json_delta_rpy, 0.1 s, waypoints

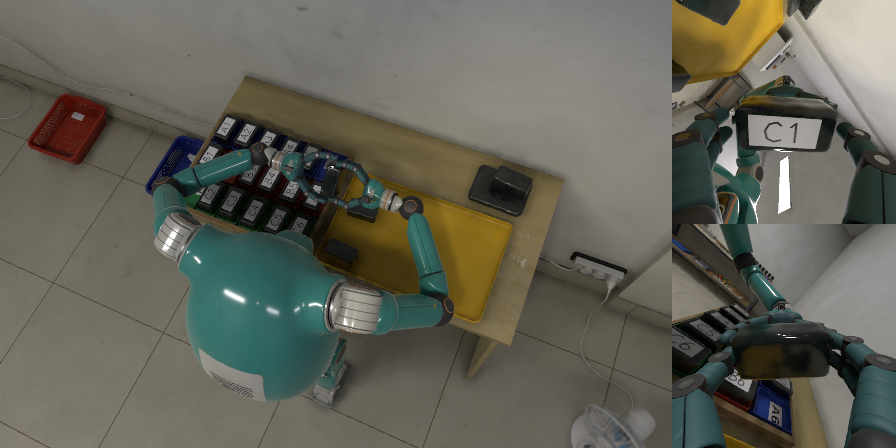R 424 -6 213, 2 100 -1, 71 -1 71, 94, tips 0 -58 146, 12 54 147, -12 53 147. L 423 25 209, -2 -100 1, 71 0 70, 118, tips 0 68 145, 12 -67 147, -12 -67 146. Base. Camera -327 -438 1753, 36 22 -90, 40 -91 -6

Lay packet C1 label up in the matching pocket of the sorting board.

{"right": {"position": {"x": 0.0, "y": 0.0, "z": 0.1}, "rotation": {"roll": -0.7, "pitch": -0.3, "yaw": 0.4}, "grip": 0.63, "thumb": {"thumb_x": 0.0, "thumb_y": 15.4, "thumb_z": 0.5}, "index": {"index_x": 0.0, "index_y": -10.6, "index_z": 0.3}, "middle": {"middle_x": 0.0, "middle_y": -11.2, "middle_z": 0.2}}, "left": {"position": {"x": 2.5, "y": -2.5, "z": 0.2}, "rotation": {"roll": 0.0, "pitch": 1.0, "yaw": -0.5}, "grip": 0.73, "thumb": {"thumb_x": 0.0, "thumb_y": -13.0, "thumb_z": 0.0}, "index": {"index_x": 0.0, "index_y": 12.0, "index_z": 0.0}, "middle": {"middle_x": 0.0, "middle_y": 13.0, "middle_z": 0.0}}, "base": {"forward": 0.0, "left": 0.4, "turn_left": 0.0}}
